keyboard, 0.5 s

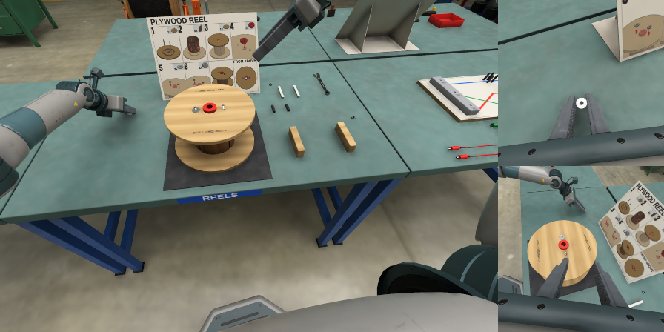R 33 271 593, -63 75 17, 27 0 96, 52. L -480 570 722, 5 74 67, 100 0 -8, 22. Base. Camera 1447, 0 79 61, 100 0 0

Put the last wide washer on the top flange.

L> r19 x22
